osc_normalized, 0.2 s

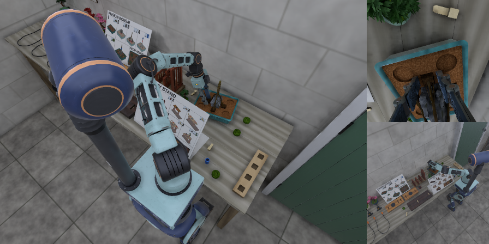R 566 159 76, 7 -34 -94, 98 20 0, 41. Base. Camera -183 -208 1026, 46 33 -82, 58 -82 -1

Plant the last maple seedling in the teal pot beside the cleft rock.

[-0.003, 0.011, 0.022, 0.000, 0.000, 0.000, 0.40, 0.000, 0.000, 0.000]
